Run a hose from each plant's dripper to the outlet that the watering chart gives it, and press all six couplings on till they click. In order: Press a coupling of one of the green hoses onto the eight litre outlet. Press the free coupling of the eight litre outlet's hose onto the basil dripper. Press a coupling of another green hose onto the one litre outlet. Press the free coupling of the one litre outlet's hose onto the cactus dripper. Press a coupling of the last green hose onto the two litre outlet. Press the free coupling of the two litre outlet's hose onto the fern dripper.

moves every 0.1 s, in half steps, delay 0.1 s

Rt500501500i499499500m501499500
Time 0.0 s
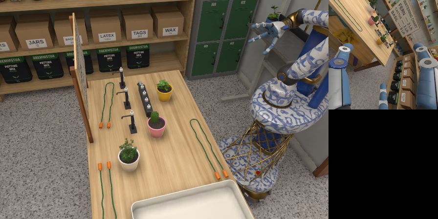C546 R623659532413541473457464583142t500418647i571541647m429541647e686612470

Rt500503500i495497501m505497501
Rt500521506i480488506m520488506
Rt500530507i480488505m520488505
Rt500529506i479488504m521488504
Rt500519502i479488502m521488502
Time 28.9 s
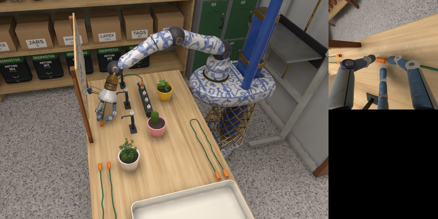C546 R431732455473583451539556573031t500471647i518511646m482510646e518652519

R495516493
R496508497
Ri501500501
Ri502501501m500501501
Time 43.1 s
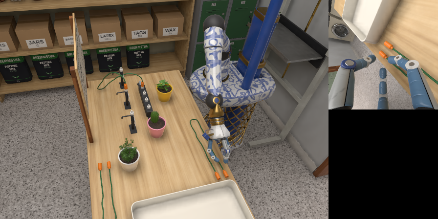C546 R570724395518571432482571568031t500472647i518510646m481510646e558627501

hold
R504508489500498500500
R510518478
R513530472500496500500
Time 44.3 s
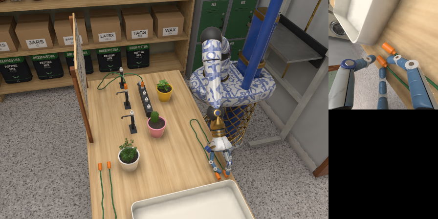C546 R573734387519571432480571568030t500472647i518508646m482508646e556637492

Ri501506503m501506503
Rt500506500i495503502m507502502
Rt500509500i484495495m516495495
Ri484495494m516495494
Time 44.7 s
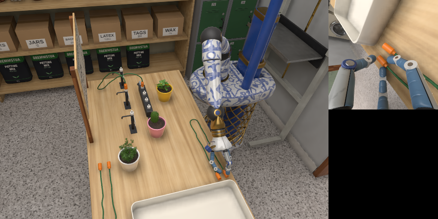C546 R573734387519571432480571568025t500474647i516508647m485508647e556637492

Ri490497496m509497496
Ri493501498m507501498
hold
hold
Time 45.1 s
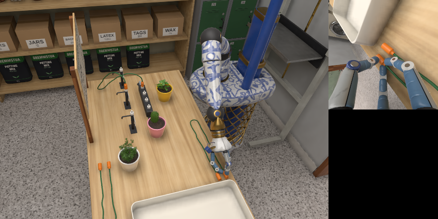C546 R573735387519571432480571568012t500480647i511505646m490505646e555638492

hold
hold
hold
R500494500
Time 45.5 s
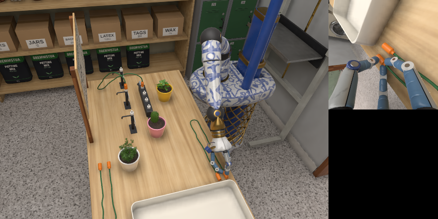C546 R573735387519571432480571568012t500480647i511506646m491506646e555638492

R500484500
R500474500
R500470500
R500468500
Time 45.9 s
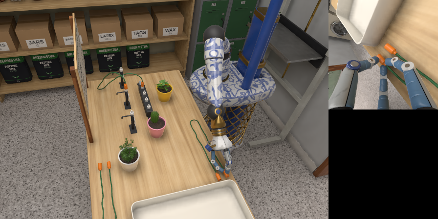C546 R573731387519571432480571568013t500480647i511507646m491507646e558635492

R500468500
R500478502
hold
hold
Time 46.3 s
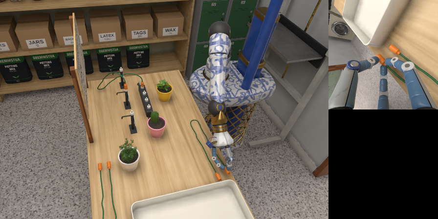C546 R573726387519571432480571568013t500480647i511507646m491507646e564631494

hold
R499486508500500502500
R497472518501498504500
R493468535502496509500
R486470550505494515500
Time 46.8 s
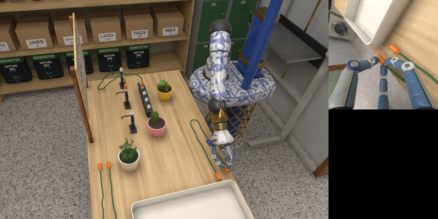C546 R573723389519571432479570568013t500480647i511507646m491507646e565629496

R477474569508492524500
R469476580512490531500
R459480588515486538500
R450480592518482542500
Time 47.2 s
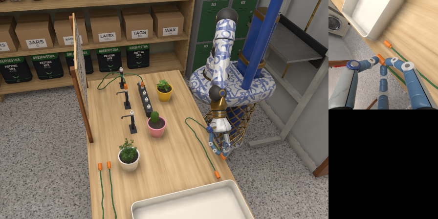C546 R568718402511577437465563570013t500480647i511507646m491507646e572619505

R442482591522480545500
R439484584526480548500
R436486579529478548500
R435486575529478548500
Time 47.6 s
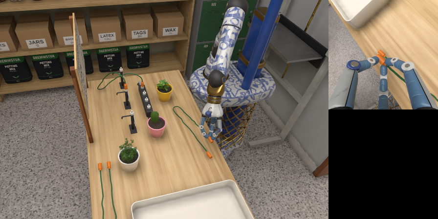C546 R557714420493585448439538570013t500481647i511507646m491507646e583612515

R432486570532478547500
R430486568534478547500
R428488566536476546500
R427488563538476544500
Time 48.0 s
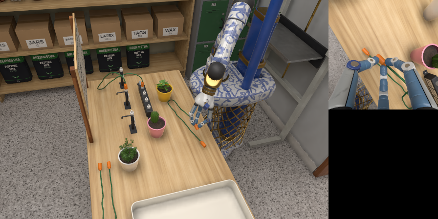C546 R542711436472589463422501562013t500481647i511507646m491507646e590610519

R425488561539478542500
R423490563541478540500
R421490564542478538500
R418490566542480536500
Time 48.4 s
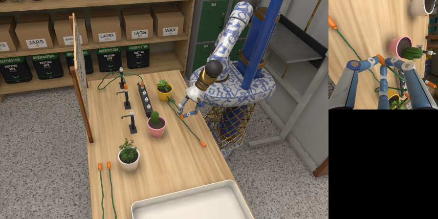C546 R527709449451585480418463543013t500481647i511507646m491507646e594610519

R419492562538482534500
R422496558535484529500
R427500553532488524500
R434500546527492519500
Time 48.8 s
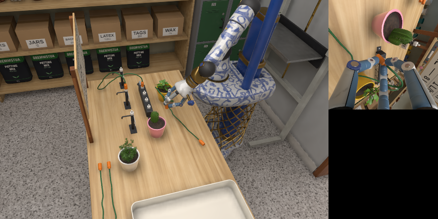C546 R509707462434575493425436519013t500481647i510507646m491507646e596612515

R444504536519494516500
R450506529516494511500
R459506523511496508500
R466506516507498505500
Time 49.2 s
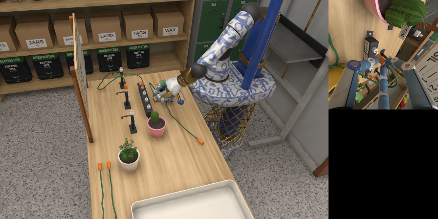C546 R497708471427568501432427504013t500481647i510507646m491507646e596616507

R476506510
R483506503
hold
R498500500
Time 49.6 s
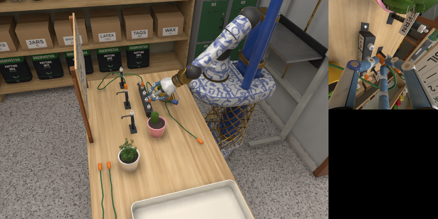C546 R491709473425566502434425501013t500481647i510507646m491507646e594619504

hold
hold
R498506500502500500500
R496514497506500501500
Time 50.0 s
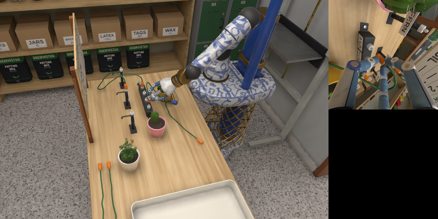C546 R491709473425566502434425501013t500481647i510507646m491507646e594619503

R497520495
R499522496504500501500
R500520498
R500514500
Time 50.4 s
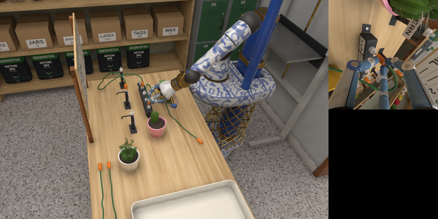C546 R490714472425565505434425499013t500481647i510507646m491507646e594622499

R500510502
R500510502
R500512500
R502514500
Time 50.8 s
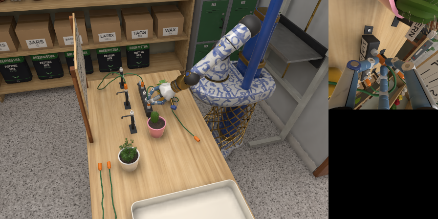C546 R490716472424565505434424499014t500481647i510508646m491507646e595624497

R502514498
R502516498
R500518498
R500520500
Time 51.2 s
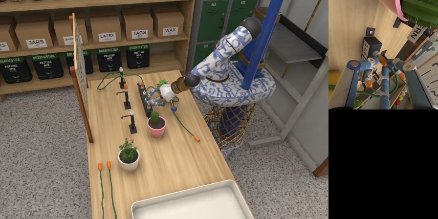C546 R491718472424565505435424499018t500481647i510513647m490512647e596626494

Ri494492497m507493497
hold
R498502500
R498496500m507491496
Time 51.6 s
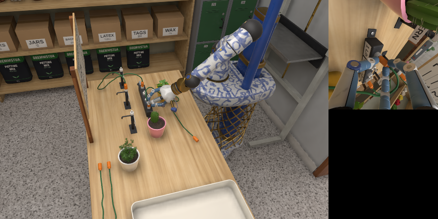C546 R491719472424565505435424499020t500480647i510514647m490513647e596627493

R496490499m507493496
R498488500
R498492500
Ri491498497m509499497
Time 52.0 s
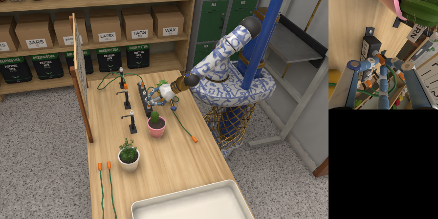C546 R490717472425566505434425499013t500480647i510507646m490506646e595625495

Ri489499496m511499496
Ri488498495m512499495
R500498500
hold
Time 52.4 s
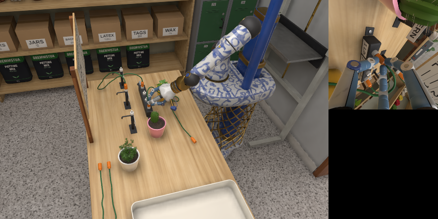C546 R490717472425566505434425499012t500480647i510506647m491505646e595625495

hold
hold
hold
Rt500491500i508505499m491505500
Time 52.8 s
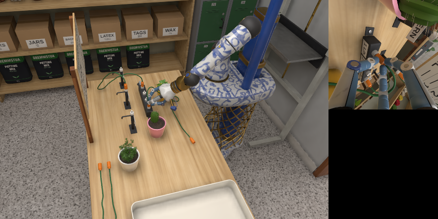C546 R490717472425566505434425499012t500481647i510506647m491505646e595625496

Rm492505499
Ri508505499m492505499
Ri508504501m492505500
Ri503501501m497502501
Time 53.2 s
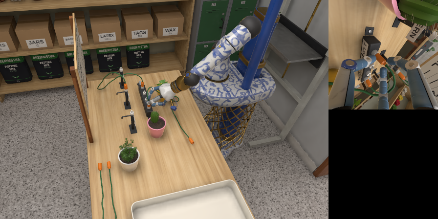C546 R490717472425566505434425499029t500472647i517510645m483509645e595625496

Ri501500501
Rm501499501
Ri499499500
hold
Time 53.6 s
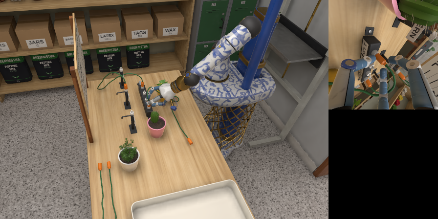C546 R490717472425566505434425499032t500472647i519511646m481511647e595625496

hold
hold
hold
hold
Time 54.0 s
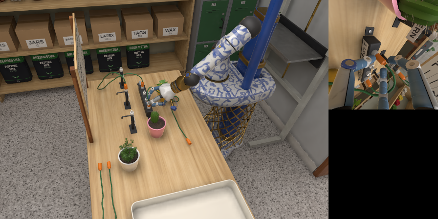C546 R490717472425566505434425499031t500472647i519511646m482510647e595625496

hold
hold
hold
hold
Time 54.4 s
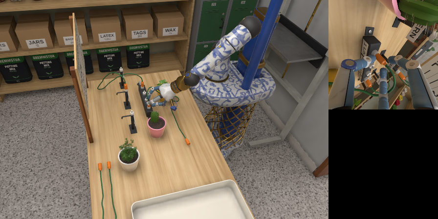C546 R490717472425566505434425499031t500472647i519511646m482510647e595625496

hold
hold
hold
hold
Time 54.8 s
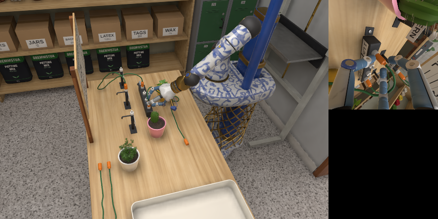C546 R490717472425566505434425499031t500472647i519511646m482510647e595625496

hold
hold
hold
hold
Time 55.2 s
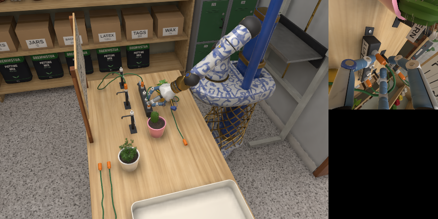C546 R490717472425566505434425499031t500472647i519511646m482510647e595625496

hold
hold
hold
hold
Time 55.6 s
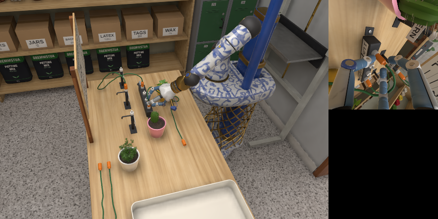C546 R490717472425566505434425499031t500472647i519511646m482510647e595625496

hold
hold
hold
hold
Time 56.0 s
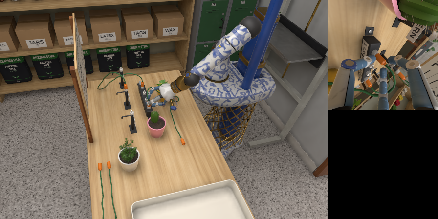C546 R490717472425566505434425499031t500472647i519511646m482510647e595625496

Rt500509500i492495501m508495501
Ri486492496m514492495
Ri485492494m515492493
Ri485491492m515492492
Ri483491489m516492490
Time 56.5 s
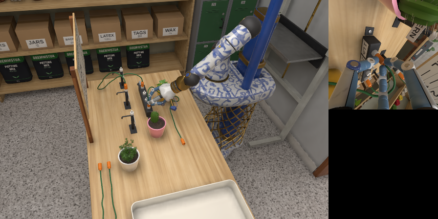C546 R490717472425565505434425499011t500480647i510504645m490504644e595625496

Ri482493488m518493488
Ri483495489m518495489
Rt500502499m517496489
Rt500503499m517497490
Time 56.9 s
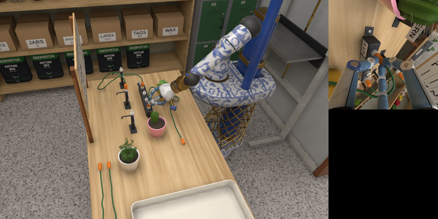C546 R490717472425565505434424499009t500481646i509502644m491501643e595625496

Rt500504498
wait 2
R500506500
R500512500
R500516500
R500520500
R500522500t500496502i483493489
